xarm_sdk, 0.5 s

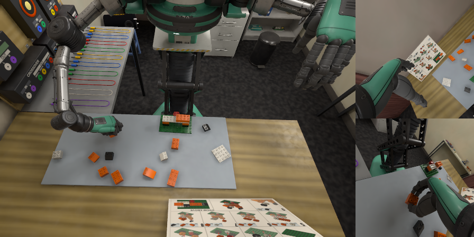R 437 -301 67, 1 -1 -100, -52 86 -1, 26, tips 15 25 124, 23 67 125, 6 66 125, -10 40 63, -21 39 57. L 458 261 486, 0 0 -100, -97 25 0, 96, tips 15 12 123, 21 -106 124, 4 -106 125, -13 -107 122, -28 -104 102. Base. Camera 773 -18 739, -53 1 -85, -3 100 3
right.set_servo_cartesian([436.9, -301.1, 66.7, -179.4, 0.2, -148.8])
right.set_gripper_position(234)
right.move_thumb(15.5, 25.5, 123.9)
right.move_index(23.3, 67.3, 124.7)
right.move_middle(6.0, 66.4, 124.9)
right.move_ring(-9.8, 40.2, 63.4)
right.move_little(-21.2, 39.4, 56.6)
left.set_servo_cartesian([457.7, 261.1, 486.1, -180.0, -0.2, -104.7])
left.set_gripper_position(850)
left.move_thumb(15.1, 12.0, 123.1)
left.move_index(21.1, -105.7, 124.2)
left.move_middle(4.0, -106.2, 125.3)
left.move_ring(-12.5, -106.9, 121.6)
left.move_little(-28.1, -104.4, 102.2)
base.move(0.0, 0.0, 0.0)

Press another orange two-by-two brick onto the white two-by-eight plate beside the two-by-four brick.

right.set_servo_cartesian([406.7, -201.3, 96.1, -179.4, 0.1, -126.6])
right.set_gripper_position(100)
right.move_thumb(17.3, 46.8, 117.7)
right.move_index(22.6, 56.3, 121.8)
right.move_middle(5.4, 54.5, 120.9)
right.move_ring(-9.8, 40.2, 58.8)
right.move_little(-20.8, 39.9, 53.5)
left.set_servo_cartesian([458.0, 261.4, 485.9, -180.0, -0.2, -104.7])
base.move(0.0, 0.1, 0.0)
